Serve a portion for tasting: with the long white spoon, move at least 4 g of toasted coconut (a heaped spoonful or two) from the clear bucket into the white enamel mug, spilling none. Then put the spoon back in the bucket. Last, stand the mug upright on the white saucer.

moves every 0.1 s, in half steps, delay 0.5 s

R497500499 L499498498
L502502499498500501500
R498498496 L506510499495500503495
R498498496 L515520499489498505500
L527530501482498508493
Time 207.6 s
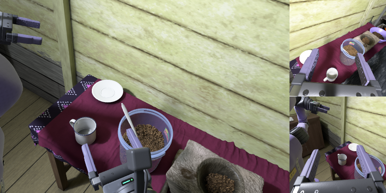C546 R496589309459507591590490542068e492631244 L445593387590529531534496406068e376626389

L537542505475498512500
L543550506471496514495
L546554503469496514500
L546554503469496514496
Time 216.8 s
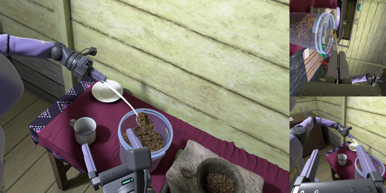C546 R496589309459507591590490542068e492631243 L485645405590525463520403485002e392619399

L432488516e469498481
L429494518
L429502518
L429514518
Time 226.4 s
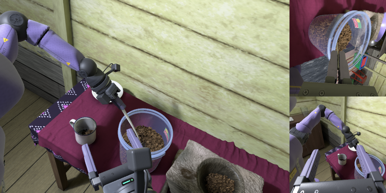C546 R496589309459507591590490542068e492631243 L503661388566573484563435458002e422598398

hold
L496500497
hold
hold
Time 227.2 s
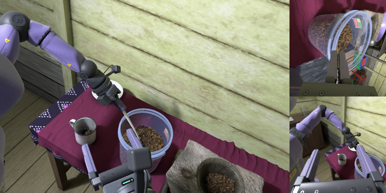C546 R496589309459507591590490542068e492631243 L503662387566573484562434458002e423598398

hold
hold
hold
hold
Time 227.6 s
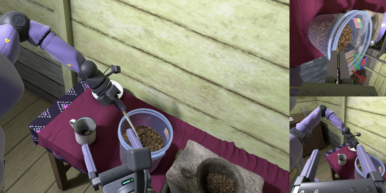C546 R496589309459507591590490542068e492631243 L503662387566573484562434458002e423598398

hold
hold
hold
hold
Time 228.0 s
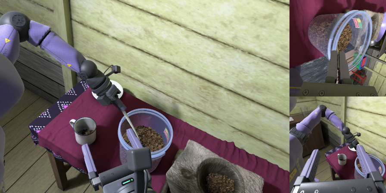C546 R496589309459507591590490542068e492631243 L503662387566573484562434458002e423598398

hold
hold
hold
hold
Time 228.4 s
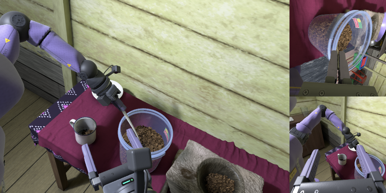C546 R496589309459507591590490542068e492631243 L503662387566573484562434458002e423598398

hold
hold
hold
hold
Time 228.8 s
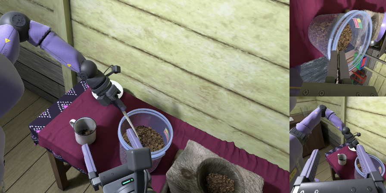C546 R496589309459507591590490542068e492631243 L503662387566573484562434458002e423598398

hold
hold
hold
hold
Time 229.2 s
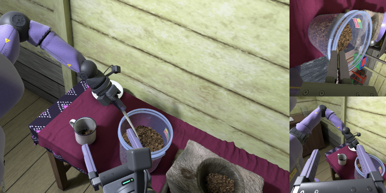C546 R496589309459507591590490542068e492631243 L503662387566573484562434458002e423598398

hold
hold
hold
hold
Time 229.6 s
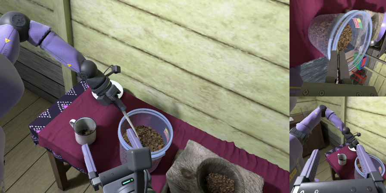C546 R496589309459507591590490542068e492631243 L503662387566573484562434458002e423598398

hold
hold
hold
hold
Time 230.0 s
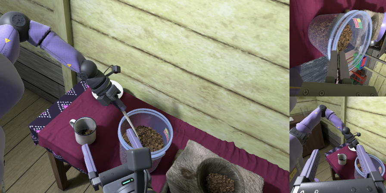C546 R496589309459507591590490542068e492631243 L503662387566573484562434458002e423598398

hold
hold
hold
hold
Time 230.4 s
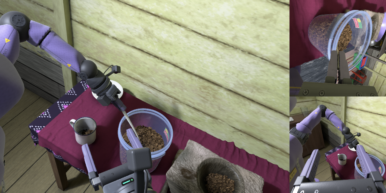C546 R496589309459507591590490542068e492631243 L503662387566573484562434458002e423598398

hold
hold
hold
hold
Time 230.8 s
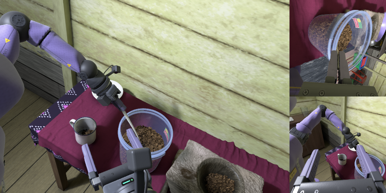C546 R496589309459507591590490542068e492631243 L503662387566573484562434458002e423598398

hold
hold
hold
hold
L496498497501500502518
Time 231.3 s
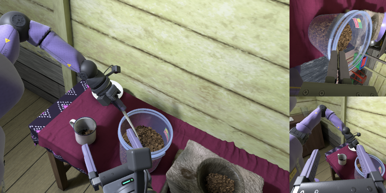C546 R496589309459507591590490542068e492631243 L503662387566573484562434458002e423598398

hold
hold
hold
hold
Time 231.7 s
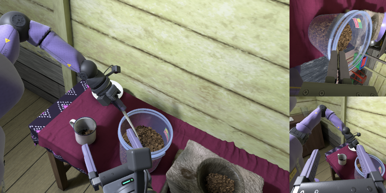C546 R496589309459507591590490542068e492631243 L503662387566573484562434458002e423598398

hold
hold
hold
L491492500
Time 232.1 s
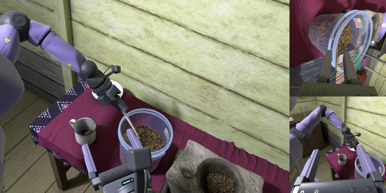C546 R496589309459507591590490542068e492631243 L503662387566574484563435458020e423598398

L483484501500500500503
L473472504
L465464505502500499504
L460466503504500503500
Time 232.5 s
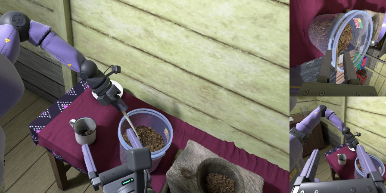C546 R496589309459507591590490542068e492631243 L503662387566574484563435458020e423597398

L456472501506498508500e468486493
L458486495514496516500e490462483
L461500492521494521500
L463512491523492525500
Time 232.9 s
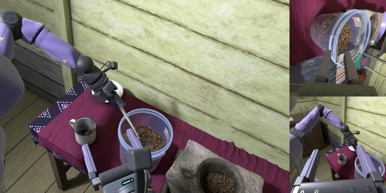C546 R496589309459507591590490542068e492631243 L499658389566574484563435457024e418598398

L464518488523492527503e544444462
L465520487523492527500e541468474
L465518487525492526500e535488486
L466516489525492526500e533498495
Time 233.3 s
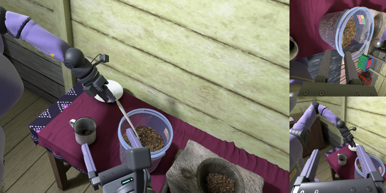C546 R495589309459507591590490542068e492631243 L490653389560580492569444454024e410593397

L467512491523492527500e537504498
L472508491523492525500e538504496
L477506493518494520500e537502494
L482504495513496514500e529502495
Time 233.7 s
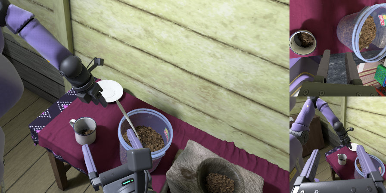C546 R496589309459507591590490542068e492631243 L483658387543590510580467451027e417581389

L488500497509496509500e522504499
hold
L497500499501500502500
hold
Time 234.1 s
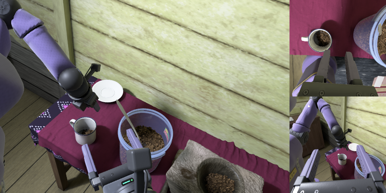C546 R496589309459507591590490542068e492631243 L477660385525592529587492452027e423581388

hold
L497498499
hold
R497502499 L497502499
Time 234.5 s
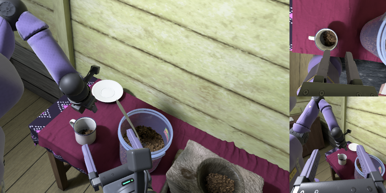C546 R496589309459507591590490542068e492631243 L475661384518592535589500454027e427581387

R500512500e504514505 L498512501e502526510
R500528500e506532504 L498528501e501548517
R500542500e508544503 L497542499498500501500e504560518
R499550498e504552500 L499550498e508564518
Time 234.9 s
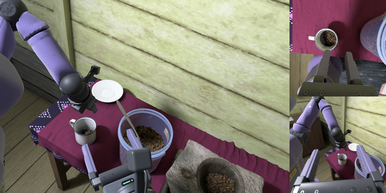C546 R496589309459507591590490542068e492631243 L475661384518592535588500453027e427581387

R497548499e505552502 L499548498e509560515
R497542499e507546501 L497544499e508554512
R497540499e507544501 L497540499e507552510
R497536499e508542503 L497536499e504548509
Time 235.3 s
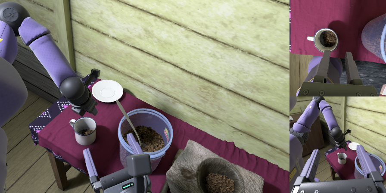C546 R496593309459507591590490542068e492634243 L475666384518592534588500453027e427586389

R497536499500500500500e508542503 L497534499e504548509
R495536498e508540503 L496534500e504550509
R495530498e511536504 L497530499e500548509
R495516498e511524506 L497516499502500499500e497542508
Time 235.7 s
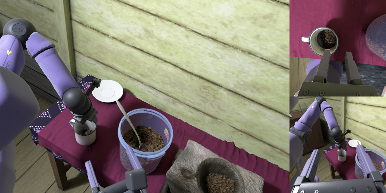C546 R496604309459507591590490542068e493645243 L475676384518592534588500453027e427599393

R495502498
hold
hold
hold
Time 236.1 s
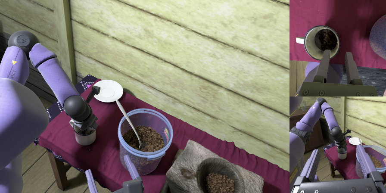C546 R496612309459507591590490542068e495654243 L475684384518592534588500453027e427610395

L498500501
hold
hold
hold
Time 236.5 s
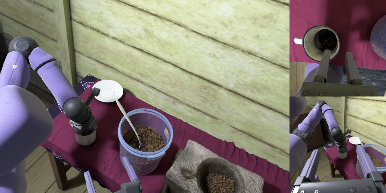C546 R495613309459507591590490542068e496657243 L475685384518592535588500453027e425615396

hold
hold
hold
hold
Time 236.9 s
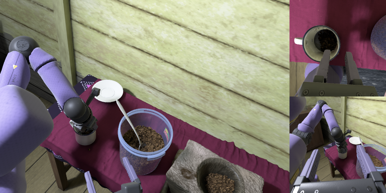C546 R496613309459507591590490542068e496657243 L475686384518592535588500453027e425615396

hold
L498506501
L497516504
L498528505
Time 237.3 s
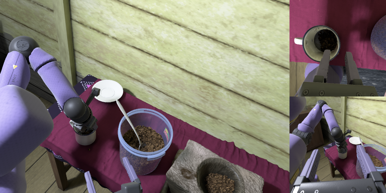C546 R496614309459507591590490542068e496657243 L475686384518592535588500453027e425616396

L500538509
L500544509
L500546509
L499538507
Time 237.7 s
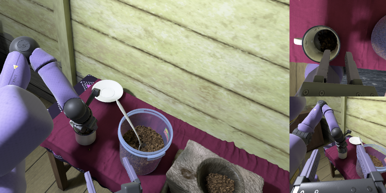C546 R496614309459507591590490542068e496657243 L475687385518592535588500453027e426616396

L501528506500500500473
L499518503
L498510501
hold
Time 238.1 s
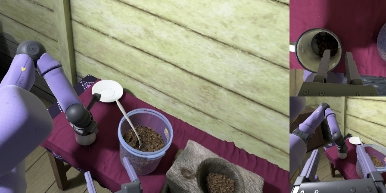C546 R496614309459507591590490542068e496657243 L475696387518592535588500453027e429619398

hold
hold
hold
hold
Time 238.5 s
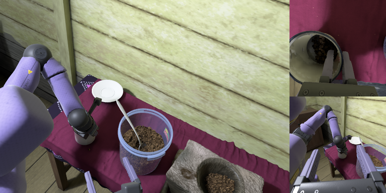C546 R496614309459507591590490542068e496657243 L476702388518592535588500453009e433623399

L500500500498498496500
hold
L500496500499500498500
L499492503500500500500
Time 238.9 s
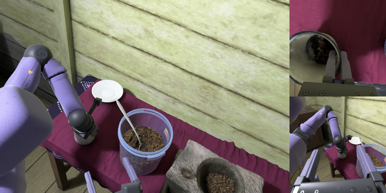C546 R496614309459507591590490542068e496657243 L476702388517592535588501453008e433623398

L499482507501500502500
L501474511502500504500
L502468523503500507500
L505466540505502506500
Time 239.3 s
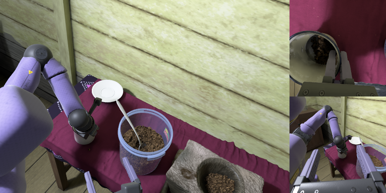C546 R496614309459507591590490542068e496657243 L476702388517592535589501454008e433623398

L508472556504504505500
L512480567503504505500
L516488576502506504500
L517492583503506501500
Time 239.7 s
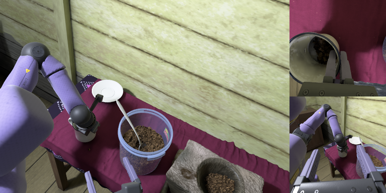C546 R496614309459507591590490542068e496657243 L476699390515592536588504454007e432621398

L516494585502506499500
L518494586502506499500
L518494586502506499500
L518494585502506499500
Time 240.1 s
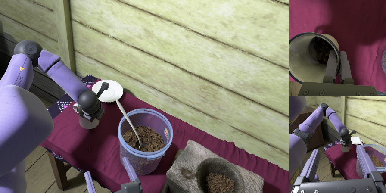C546 R496614309459507591590490542068e496657243 L479693403512592537587509451007e427620399

L516496581502506499500
L516498576502506499500
L516504568
L515508559504502500500
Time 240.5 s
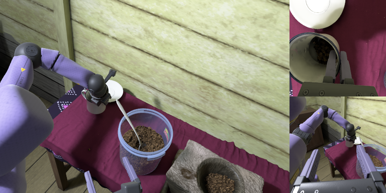C546 R496614309459507591590490542068e496657243 L483693420513592536585509447007e426624400

L510510546
L505512531502502499500
L503510516
L502506508
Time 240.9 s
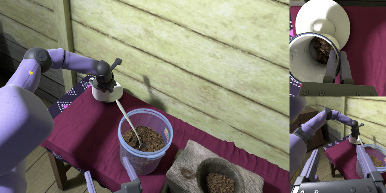C546 R496614309459507591590490542068e496657243 L487693439515592536582508443007e431628401

hold
hold
hold
hold
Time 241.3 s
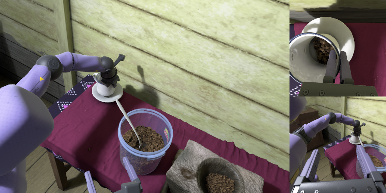C546 R496614309459507591590490542068e496657243 L490696450516592536581509442007e439634400

hold
hold
hold
L497500495
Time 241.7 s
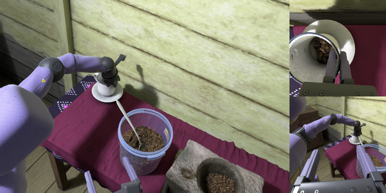C546 R496614309459507591590490542068e496657243 L490697452516592537581509442007e440636400

L499504494
L499510494
L498514492
L499510494
L499506494
hold
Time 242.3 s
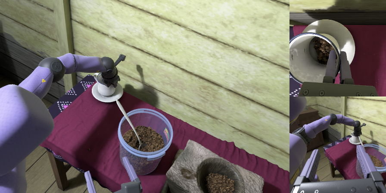C546 R496614309459507591590490542068e496657243 L490697452516592537581509442007e441636400

hold
hold
L498502496500500500516
hold
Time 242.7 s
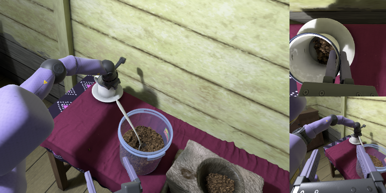C546 R496614309459507591590490542068e496657243 L491700451516592537581509442007e442637400

hold
hold
L496494495
L495486494
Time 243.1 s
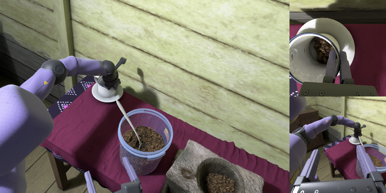C546 R496614309459507591590490542068e496657243 L491700451516592537581510442007e442637400

L494476492
L492462488
L490450483500500500507
L484442475
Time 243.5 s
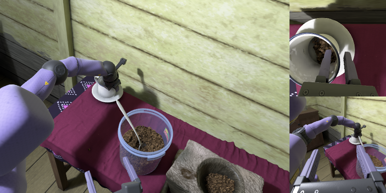C546 R496614309459507591590490542068e496657243 L491701451515592537581510442023e442638399

L477436465500500500515
L469436457
L468442455500498500503e450478501
L475458465
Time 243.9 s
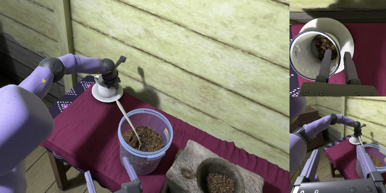C546 R496614309459507591590490542068e496657243 L491696450516592537581509442023e440634400

L484474479
L490488489
hold
hold
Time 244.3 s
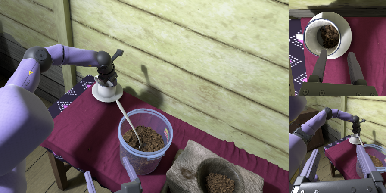C546 R496614309459507591590490542068e496657243 L486683443516592537581509442038e430626400

hold
hold
hold
hold
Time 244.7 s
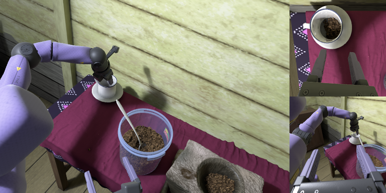C546 R496614309459507591590490542068e496657243 L483677439516592537581509443041e423624401

hold
hold
hold
hold
